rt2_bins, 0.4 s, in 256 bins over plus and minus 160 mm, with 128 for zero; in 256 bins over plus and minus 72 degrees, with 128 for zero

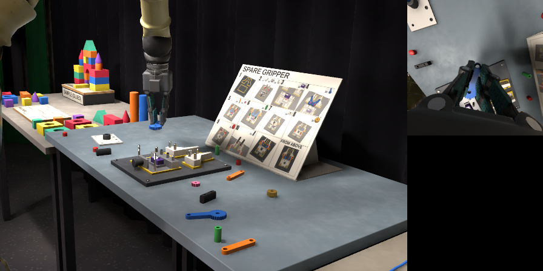R 660 -9 112, 6 6 -100, 69 -73 0, 14. Base. Camera -122 -1125 408, 63 73 -25, 76 -65 2

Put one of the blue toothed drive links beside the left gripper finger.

0 111 63 120 128 128 85 255 128 128 128
